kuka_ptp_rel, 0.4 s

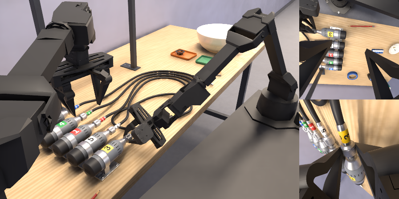R joints 68 33 96 -69 30 20, 359 11 48, 64 34 -69, -70 -10 -71, 24. L joints 51 4 80 -2 98 50, 303 186 284, 1 4 -100, 0 100 4, 66. Camera -145 470 613, 57 -63 -53, -75 -66 0

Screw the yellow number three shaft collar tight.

R: PTP_REL {A1 -6.29, A2 0.67, A3 -10.72, A4 52.09, A5 5.47, A6 -47.75}
R: GRIP(19.2)
